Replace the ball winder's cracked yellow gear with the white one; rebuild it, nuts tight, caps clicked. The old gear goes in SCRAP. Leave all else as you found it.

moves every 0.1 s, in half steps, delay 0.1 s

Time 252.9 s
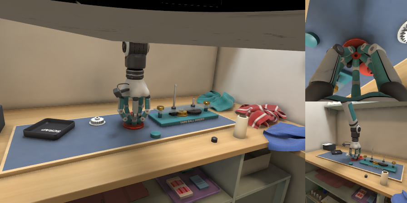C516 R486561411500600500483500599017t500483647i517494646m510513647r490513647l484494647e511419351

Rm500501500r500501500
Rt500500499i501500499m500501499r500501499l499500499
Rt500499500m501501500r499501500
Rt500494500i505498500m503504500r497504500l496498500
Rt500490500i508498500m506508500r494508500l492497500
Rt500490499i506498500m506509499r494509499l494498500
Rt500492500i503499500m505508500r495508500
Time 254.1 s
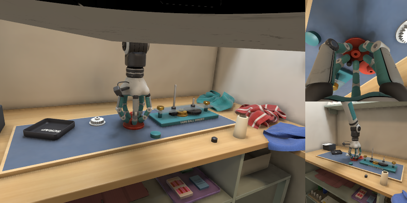C516 R486559411500600500482500598034t500474645i522493645m514520645r486520645l479493645e511417351

R527412510500558500500t500496503i506498504m503505504r497505504
R547414521500582500500t500497502i504499503m502503503r498503503l495499503
R566420532500594500500t500499500i503499501m501502501r499502501l496499501
R574428535500598500500t500501500
R577432537500600500500
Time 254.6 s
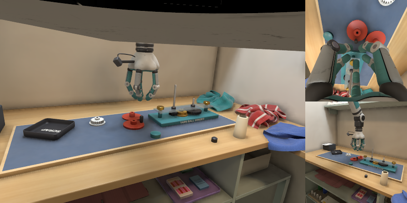C516 R495537415500600500539500592032t500474646i522493646m514519646r486519646l479493646e519403346

R579436537500600500500
R585446541500598500500
R589458544500598500500
R593476546500600500500
R595494546500600500500
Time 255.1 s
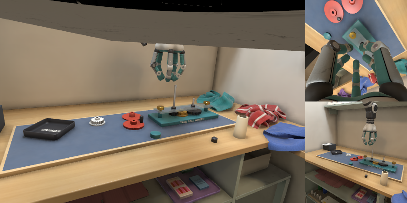C516 R517522427500600500597500525034t500475646i524492646m515520646r485520646l476492646e531398346

R595510546500598500500
R595522544500598500500
R593532544500598498500
R591540542500598498500
R587542543502596500500
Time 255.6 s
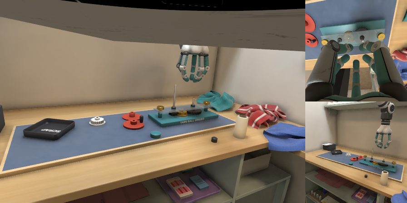C516 R542526439500600499578500438034t500475646i524492646m515521646r485521646l476492646e543409353

R583540539502592500500
R564530530502574498500
R543520519500550498500
R521508509502524500500
R506502502502508500500
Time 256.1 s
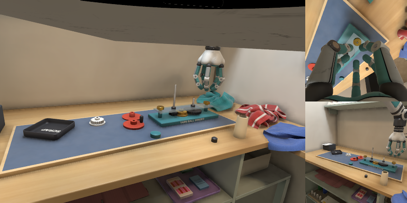C516 R560535449500600499517499401034t500475646i524492646m515521646r485521646l476492646e551425359

hold
hold
hold
hold
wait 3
R500510498
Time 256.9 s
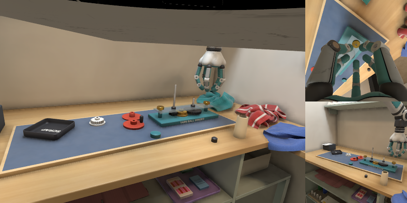C516 R561536449500600500513500401034t500475646i524492646m515521646r485521646l476492646e552425359

R500526498
R500550496
R502562498
R502556498
R502536498
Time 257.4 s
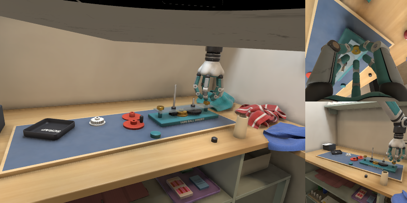C516 R561547449500600500514500401034t500475646i524492646m515521646r485521646l476492646e552432361

R500516496
hold
R500498498
hold
Rt500501500i499501500m499499500r501499500l501500500
R502498498500498500500t500504500i496502500m497496500r503496500l504501500
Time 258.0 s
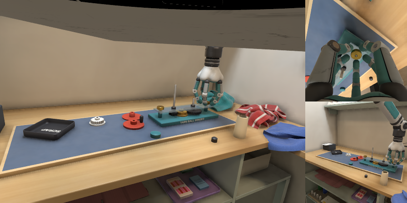C516 R561551449500600500514500401034t500475646i524492646m515521646r485521646l476492646e552436362

R502498498500490500500t500508500i492503500m495493500r505493500l508502500
R502498498500454500500t500510500i490503500m494491500r506491500l510503500
R500498498500414500500t500503499i495501498m497496498r503496498l505502498
R500498496500396500500t500509494i486504491m492488491r509488490l513505491
R500500496500394500500t500516489i476507483m486480483r516480482l523508483
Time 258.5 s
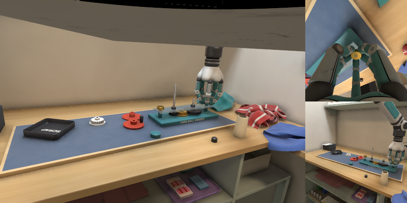C516 R561551450500600500545500411022t500481647i519494648m511516648r488516648l482494648e552436362

R500496498500392500500t500519488i473509480m484478481r517478481l525509482
R500494498500392500500t500518489i474509481r517479482l524508483
R500494498500392500500t500517489i475509482l524507483
R500494496500392500500
R500494498500392500500r518480482
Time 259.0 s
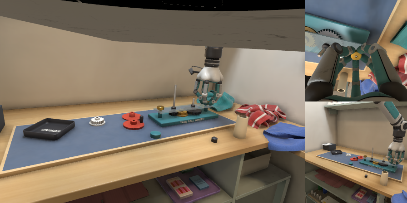C516 R561551450500600500599500489019t500483645i517494645m510514646r489514645l483495645e552436362

R500494498500394502500
R500494498500394502500
R500494498500392500500
R500494498500392500500
R500494498500392500500
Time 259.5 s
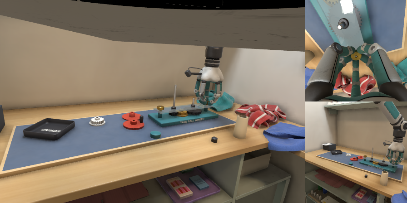C516 R561551449500600500564500577019t500483645i517494645m510514646r489514645l483495645e552436362

R500494498500392500500
R500494496500392500500
R500494496500394500500i476510482r519481482l524506483
R500494498500394500500
R500494498500392500500
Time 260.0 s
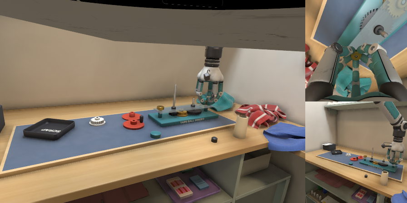C516 R561551449500600500470500596019t500483645i517494645m510514645r489514645l483495645e552436362

R500494496500392500500
R500494496500392500500
R500494498500392500500
R500494496500394500500
R500494496500394500500
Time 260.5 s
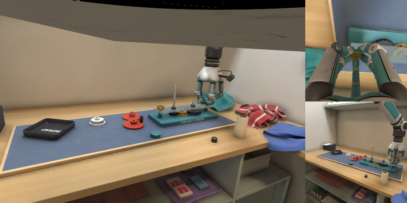C516 R561551450500600500404500527019t500482645i517494645m510514645r489514645l483495645e552436362

R500494496500392500500
R500494496500392500500
R500494496500392500500
R500494496500392500500
R500494496500394500500i476511483m486478483r520481482l524505484
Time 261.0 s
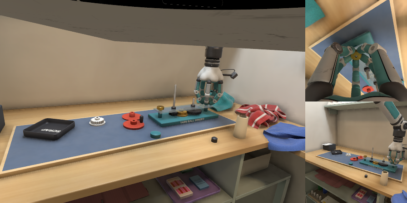C516 R561551450500600500424500434019t500482645i517494645m510514645r489514645l483494645e552436362

R500494496500420500500
R500494496500462500500
hold
hold
R500494498500504500500t500512493i482508489m489484489r514486489l518504490
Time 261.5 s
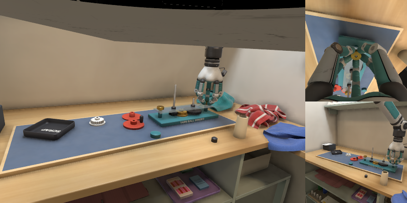C516 R561551450500600500471500404019t500482645i518494646m510514645r489514645l483494645e552436362

Rt500504498i494502497m497495497r505496497l505501497
R500494496500506500500t500499500i500500499m500501500r499500500l499500500
R500496496502512500500i500500499
R502496498502548500500t500500499i500500499m500500499r500500499
R502496498500586500500t500500499m500500499r500501499l500499499
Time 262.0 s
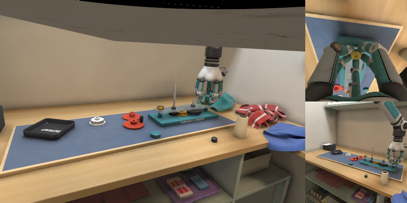C516 R561551449500600500466500406023t500480646i520493646m512516646r488515646l481494646e552435362

R500498498500604500500t500498500i502500500m501502500r499503500l498498500
R500500496500606500500t500497500m500502499r498503500l498498499
R500500496500608502500r499501500l499499500
R502498498500608502500m501502500r499501500l499500500
R502498498500608500500t500499501i502500501m502502501r499501501l498500501
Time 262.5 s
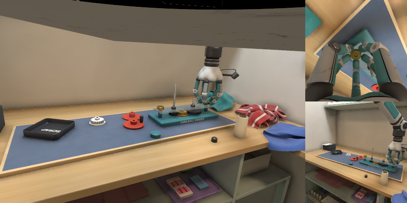C516 R561551449500600500405500468028t500477645i521493646m512517645r487518646l479492645e552435362

R502498498500608500500r499502501
R500498498500608500500t500499501l498500501
R500496498500608500500i501499500m501501501
R500498496500608500500t500499500
R502498498500608500500l499500500
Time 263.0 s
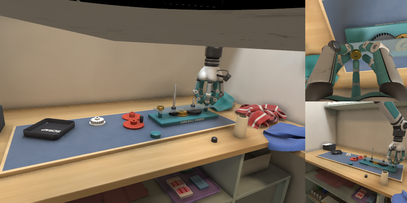C516 R561551450500600500422500562032t500476646i523493647m514519646r486519646l477493646e552436362

R502498498500606502500
R502498498500606502500
R500498498500608500500
R500498498500608500500
R500498498500608500500
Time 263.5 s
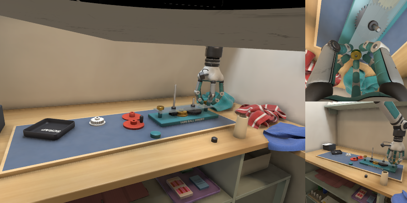C516 R561551450500600500509500600033t500475646i523492647m515520647r486520646l477493646e552436362

R502498496500608500500
R502498496500608500500
R500496498500608500500
R500496498500608500500
R500498498500606500500
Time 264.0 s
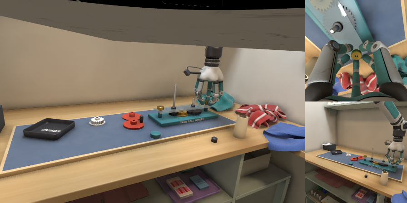C516 R561551449500600500589500546033t500475646i523492647m515520647r486520646l477493646e552436362

R502498498502606500500
R502498498502608500500
R502498498500608500500
R500498498500608500500
R500498498500606500500
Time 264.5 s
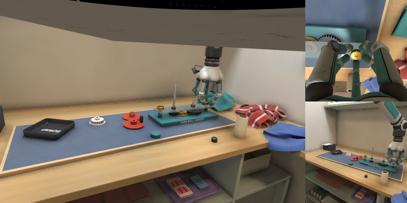C516 R561551449500600500587500451033t500475646i523492647m515520647r486520646l477493646e552436362

R500498498500576500500
R502498496500534500500
hold
hold
R500498500500496500500m499499500
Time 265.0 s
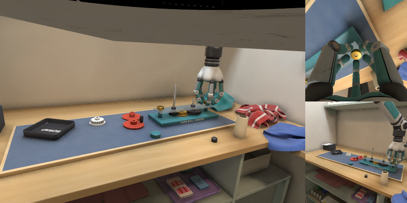C516 R561551449500600500549500413033t500475646i523492647m515520647r486520646l477493646e552436362

R500498500500488500500t500504500i496502500m497496500r502497500l503501500
R500498500502454500500t500507500i493503500m495494500r504494500l507502500
R502498498502416500500t500510500i490503500m496495500r506492500l509503500
R502496498500396500500t500504500i495502500m496495499r501498500l505501500
R502496498500392500500t500501499i498500499m498496498r502498499l501501499
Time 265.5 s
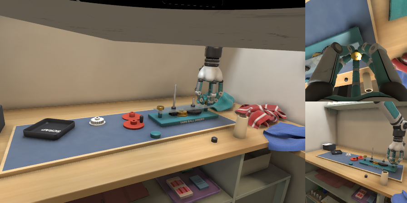C516 R561551450500600500575500434024t500481647i518494647m511517648r488516647l481494647e552436362

R502498498500392500500t500505497i493502496m496492495r505493495l506503496
R500498498500392500500t500509495i488503493m493488493r509489493l512505493
R500496498500392500500t500511494i486504492m492486492r510488492l514506492
R500496498500392500500r509488492
R502496498500394500500
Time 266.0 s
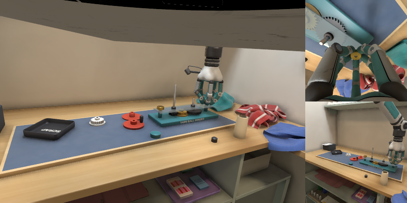C516 R561551450500600500596500527021t500481646i517495647m510516647r489515647l482493646e552436362

R502496498500394500500
R502496498500392500500t500510495l513507493
R502496498500392500500
R502496498500392500500
R500496498500392500500
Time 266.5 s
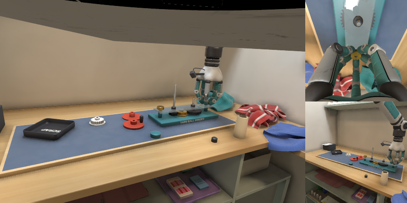C516 R561551450500600500530500595021t500481646i517495647m510516647r489515647l483493646e552436362

R500496498500392500500
R502496498500392500500
R502496498500394500500
R500496498500394500500
R500496498502392500500m493486492r507489493l512507493
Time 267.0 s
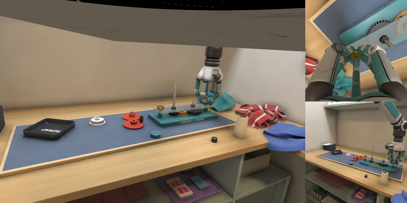C516 R561551449500600500437500578021t500481646i517495647m510516647r489515647l483494646e552436362

R500496498502392500500
R500496498500392500500
R500496500500392500500
R500496500500392500500
R500496498502392500500
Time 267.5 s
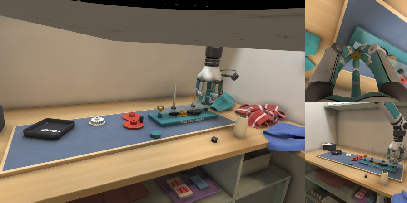C516 R561551450500600500401500489021t500481646i517495647m510516647r489515647l483494646e552436362

R500496498502392500500
R500496498500394500500
R500496498500394500500
R500496498500424500500
R500496498502466500500
